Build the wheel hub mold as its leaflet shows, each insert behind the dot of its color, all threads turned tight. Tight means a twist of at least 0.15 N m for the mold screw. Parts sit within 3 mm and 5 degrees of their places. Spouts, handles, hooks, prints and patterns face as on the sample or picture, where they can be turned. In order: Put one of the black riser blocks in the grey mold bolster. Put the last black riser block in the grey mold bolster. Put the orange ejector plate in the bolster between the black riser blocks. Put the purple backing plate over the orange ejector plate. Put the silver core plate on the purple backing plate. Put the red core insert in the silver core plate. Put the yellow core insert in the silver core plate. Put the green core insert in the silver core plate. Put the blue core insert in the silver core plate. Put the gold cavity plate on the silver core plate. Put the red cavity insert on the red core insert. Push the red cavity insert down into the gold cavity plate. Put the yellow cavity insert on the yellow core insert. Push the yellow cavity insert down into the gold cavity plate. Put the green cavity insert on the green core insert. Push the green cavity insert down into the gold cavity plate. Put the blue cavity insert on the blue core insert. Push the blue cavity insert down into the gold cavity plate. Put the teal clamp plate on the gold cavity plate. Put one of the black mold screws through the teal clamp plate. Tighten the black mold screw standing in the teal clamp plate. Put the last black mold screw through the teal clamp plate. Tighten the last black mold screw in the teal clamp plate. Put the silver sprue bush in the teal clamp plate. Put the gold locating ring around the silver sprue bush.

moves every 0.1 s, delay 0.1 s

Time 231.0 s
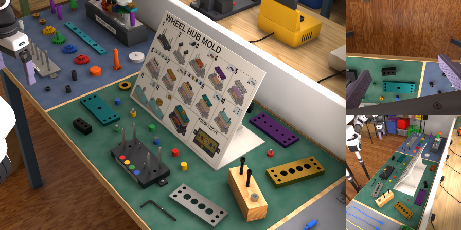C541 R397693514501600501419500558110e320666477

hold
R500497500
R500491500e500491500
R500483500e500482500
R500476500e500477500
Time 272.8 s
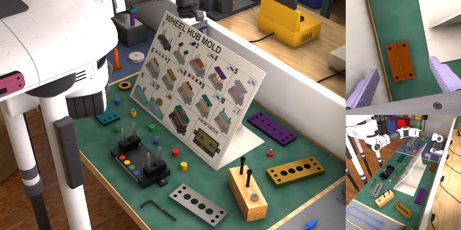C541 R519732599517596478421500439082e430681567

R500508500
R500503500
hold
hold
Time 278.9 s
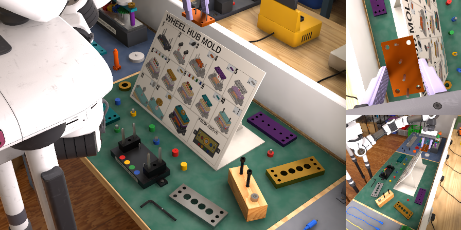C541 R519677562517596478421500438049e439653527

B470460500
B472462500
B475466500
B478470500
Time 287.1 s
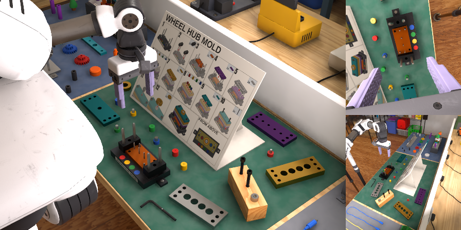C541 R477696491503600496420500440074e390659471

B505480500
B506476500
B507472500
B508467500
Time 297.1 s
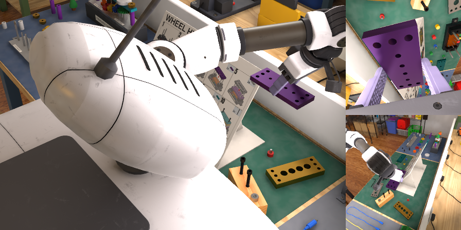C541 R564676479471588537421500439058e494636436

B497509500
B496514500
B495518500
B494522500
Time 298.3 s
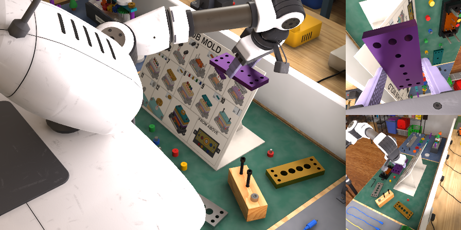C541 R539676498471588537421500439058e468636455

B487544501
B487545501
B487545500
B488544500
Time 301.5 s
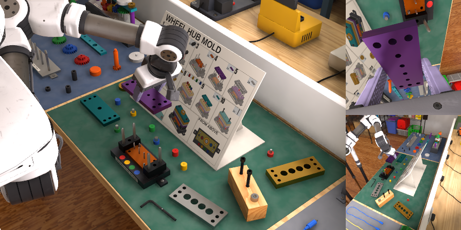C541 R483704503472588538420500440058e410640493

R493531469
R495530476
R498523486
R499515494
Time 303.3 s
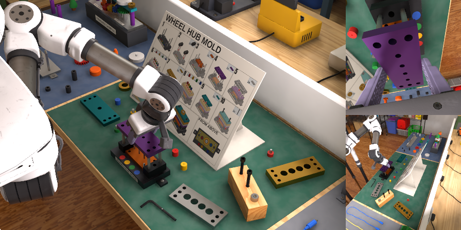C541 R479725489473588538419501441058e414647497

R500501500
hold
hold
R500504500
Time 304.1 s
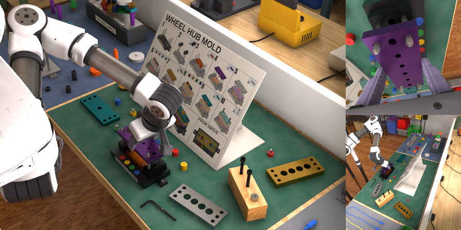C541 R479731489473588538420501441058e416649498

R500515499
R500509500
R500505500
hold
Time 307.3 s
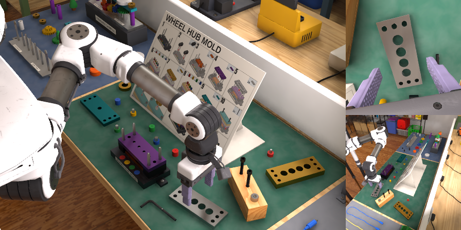C541 R516738450500600501433500426074e444663502

hold
hold
hold
R500504500
R500510500
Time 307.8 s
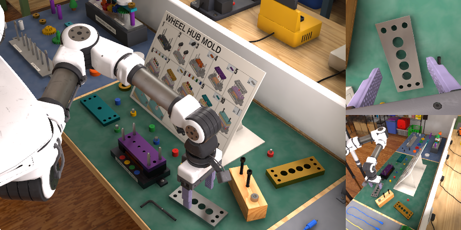C541 R516740450501600501433501426074e444664502

R500516501
R500520501
R500518500
R500513500
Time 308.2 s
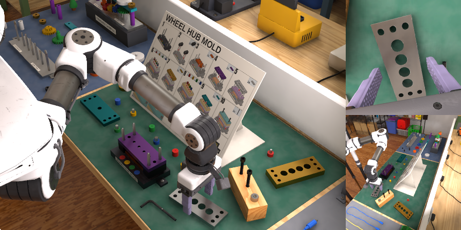C541 R516747450500600500433501426074e445667502

R500506500
R500502500
hold
R500500500500500500460
R500500500500500500460
R500500500500500500460
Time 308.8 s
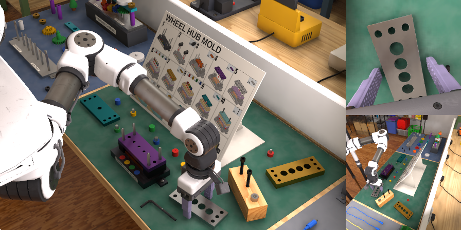C541 R516749450500600501433501426074e446669503

hold
R500500500500500500460
R500500500500500500490
R500500500500500500490
R500500500500500500490
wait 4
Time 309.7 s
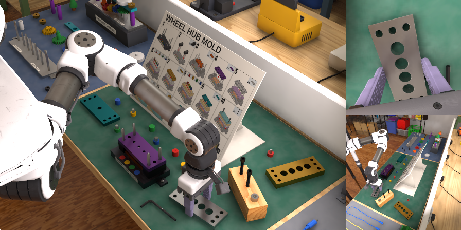C541 R516749450501600501433501426058e446669503

R500494500
R500487500
R498474502
R495462504
R491455510500502500500e477483500
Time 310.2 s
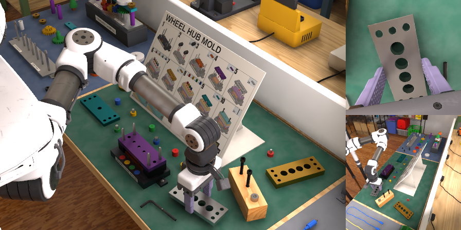C541 R516745450501600501433501426058e444666502

R486454516499504500500e469485500
R480457521499505500500
R476461525500505500500
R472471529500505501500
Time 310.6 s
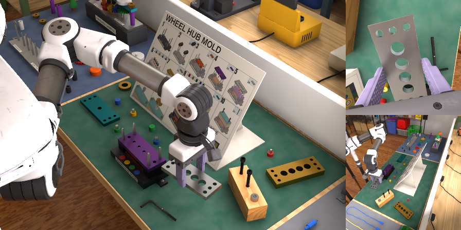C541 R510726456501600500430500429058e432659502

R468480533500505501500
R466489536500504500500
R465495537501504500500
R465498537501504501500
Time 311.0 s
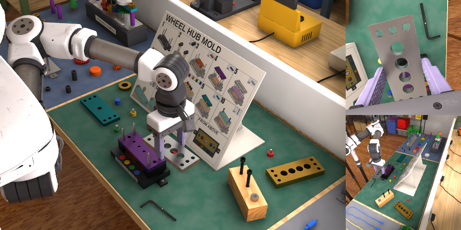C541 R497718470500600500425500434058e412658501

R466499536500504501500
R470503532500504500500
R475507526500503499500
R485510516501502500500
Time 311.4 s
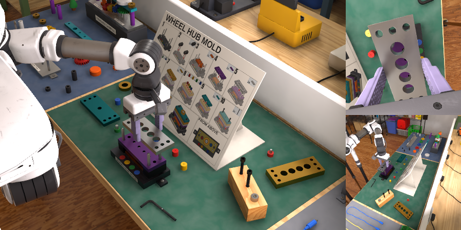C541 R482719486500600500420500440058e390664495

R495510506
R500506500
hold
R500498500
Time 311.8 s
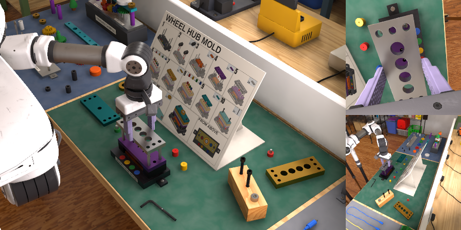C541 R479723489500600501420500441058e389666495

hold
hold
R500499500
R500500500
R500502500
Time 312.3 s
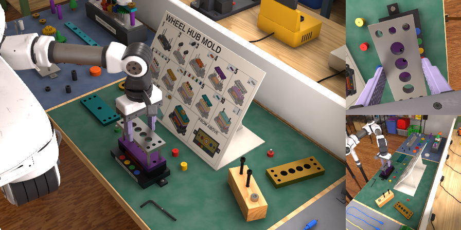C541 R479723489500600501420501440058e389666495

R500502500
R500502500
R499502500
R499503500
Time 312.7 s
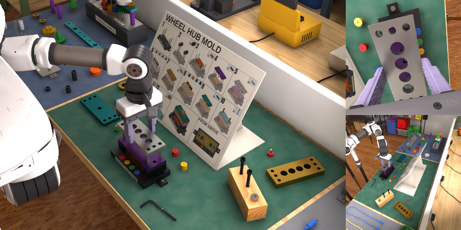C541 R479725489500600501420501440058e389667495

R500503500
R500502499
hold
R500499500
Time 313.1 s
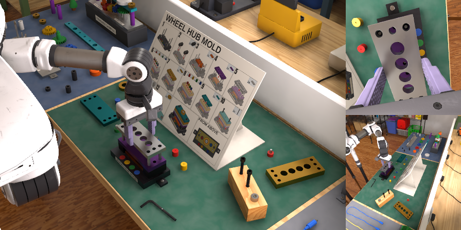C541 R479727489500600501420500440058e389668495

hold
R500498500
hold
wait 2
R500504500
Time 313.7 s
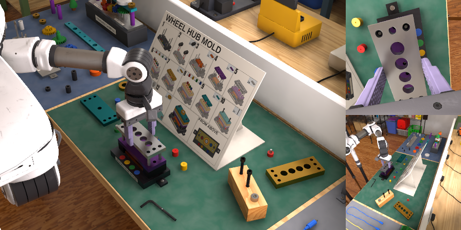C541 R479727489500600501420501440058e389668495

R500511500
R500516499
R500516500
R500511500
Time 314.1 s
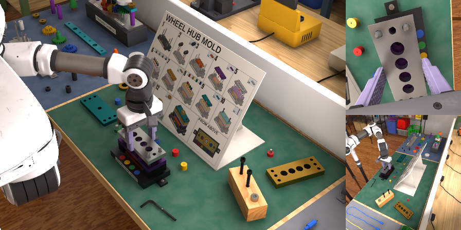C541 R479733489500600501420500440058e389670496

R500506500
hold
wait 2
R499501500500500500513
hold
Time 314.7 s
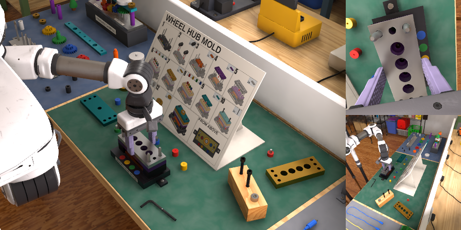C541 R479735489500600501420501440058e389672496

hold
hold
hold
hold
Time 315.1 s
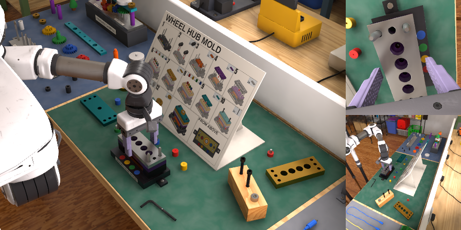C541 R479736489500600501420501440071e389672496

R500496500
R500491500
R500480500500500500460
R500467500501501501460
R500456501502502502460
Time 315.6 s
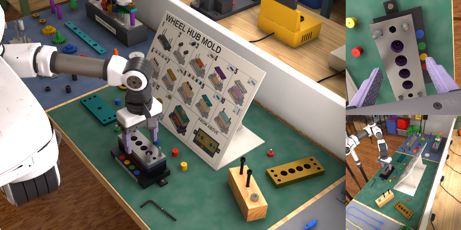C541 R479731489500600501420501440071e388670496

R500449501502502502500
R503447501502503502467
R509448501502503502500
R522456500503504502500
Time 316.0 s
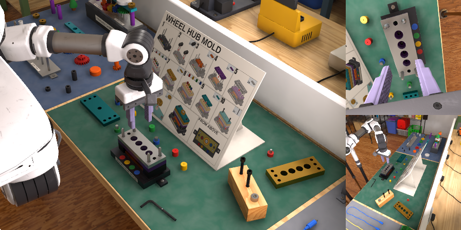C541 R479711490498600504418501443032e390659494

R537468500504504503500
R548481500504504503500
R553492500503504502500
R554498500503504501500
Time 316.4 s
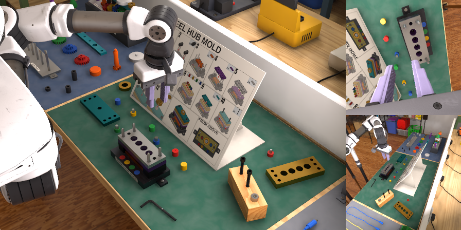C541 R493696489495599509415500448028e407648496

R555500500503503501500
R555501500503503501500
R555502500503503501500
R555502500503503501500
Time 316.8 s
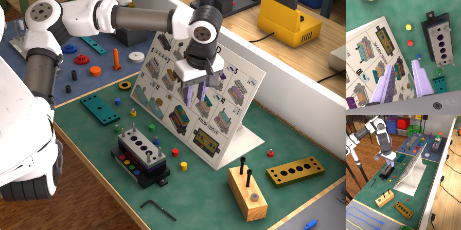C541 R516695489493599513412500452028e432645497

R555501500504503501500
R555501500504504501500
R555502501503504501500
R555502501503503502500
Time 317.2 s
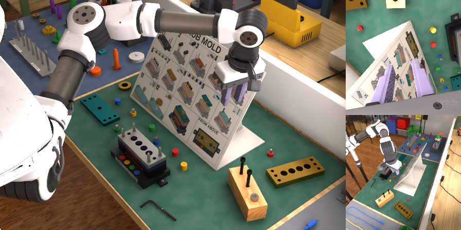C541 R540695489492598518410500456028e456646493

R555502501503503501500
R553502500503503501500
R549502500503503501500
R539502500503503501500
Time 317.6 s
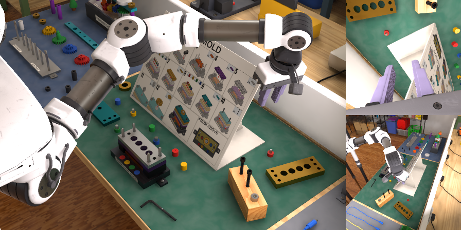C541 R562695489490597522408500460028e479650482

R526502501
R514501502502501500500
hold
R501501501
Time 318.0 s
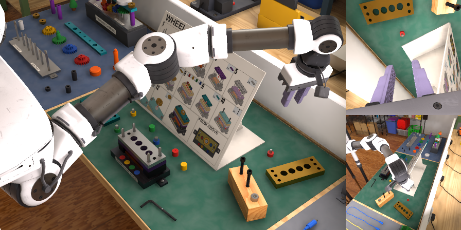C541 R575695489489596525407500463028e492653472

hold
R500501500
hold
hold
B500506500
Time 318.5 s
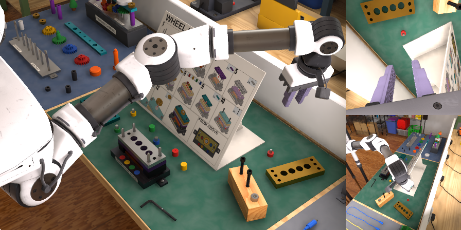C541 R575696489490596526407500463028e492653472

B500515500
B500522500
B500523500
B500518500
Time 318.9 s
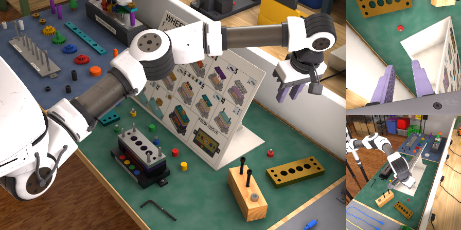C541 R571696494490596526407500463028e489653476

hold
hold
hold
hold
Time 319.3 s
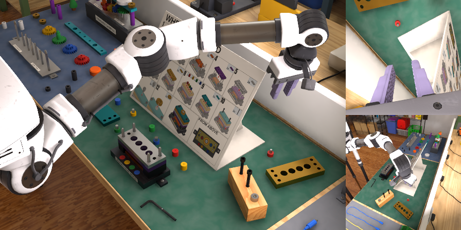C541 R569696496490596526407500463028e486653480

hold
hold
hold
R500501500
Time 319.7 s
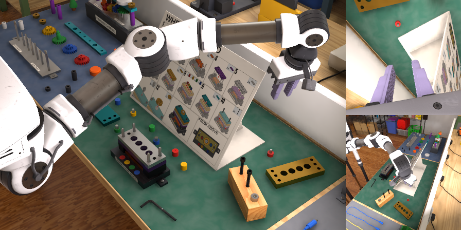C541 R569696496490596526407500463028e486653480

R500505500
R500511500
R500523499
R500533499
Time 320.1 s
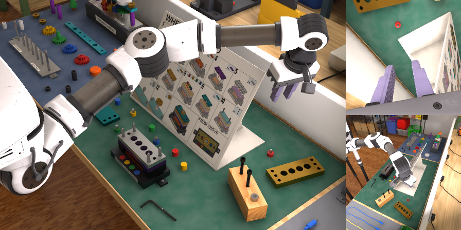C541 R569699496490596526407500463028e486654480

R501542499
R501547498
R501550498
R500549498
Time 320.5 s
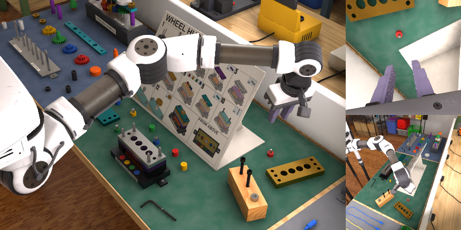C541 R569717496489596526407500463028e485661484

R500544499500500499500
R500538499
R501527500500500498500
R501516499
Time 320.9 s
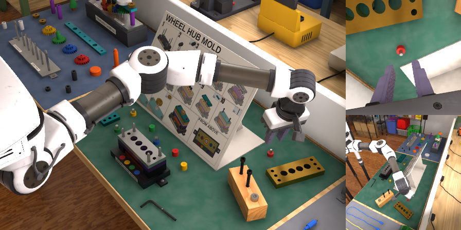C541 R570736495491596526407501463028e485671486

R500507500
hold
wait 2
R500503501
R500507502
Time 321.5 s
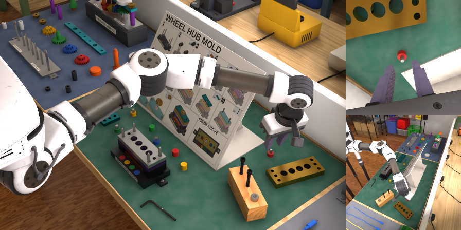C541 R570738495491596526407502463028e485672487

R500512502
R500515502
R499514501
R500510500
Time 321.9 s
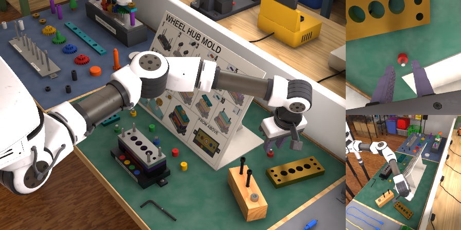C541 R570742496491596526407502463028e485674487

hold
R500501500
R500500500500500500472
hold
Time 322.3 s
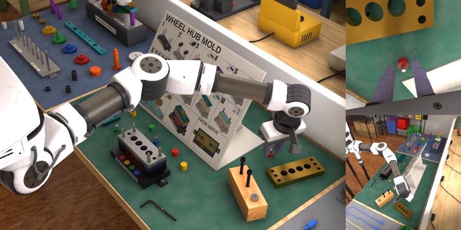C541 R570745496491596526407502463028e485676487

R500500500
hold
hold
hold
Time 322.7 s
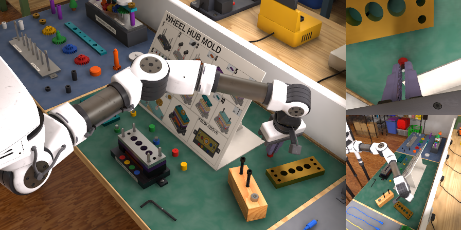C541 R570745496491596526407502463007e486676487

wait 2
R500494500
R499485499
R496472494
R492463487500499500500
R484461477500498501500
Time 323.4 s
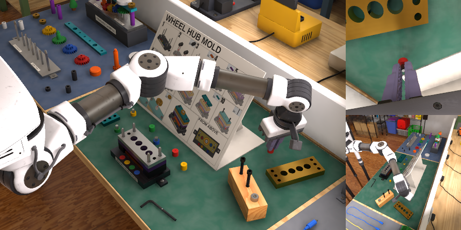C541 R569739495492596526407502463007e484672487

R477465467500496501500
R472468462500496501500
R469470463500496501500
R462473470499496501500
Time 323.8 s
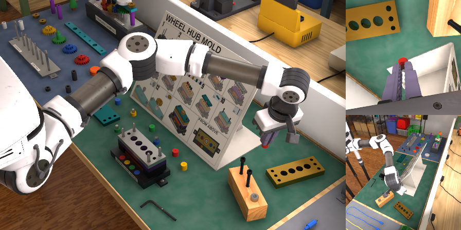C541 R560724483490596526409502459007e479662490

R455477478499496501500
R449483491499496501500
R446489502500495501500
R445495512500495501500
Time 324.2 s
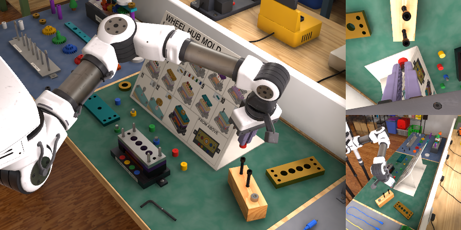C541 R542714473488596525411501454007e466653496

R445499517499496501500
R446501519499496500500
R446501519500496500500
R446501519500496501500
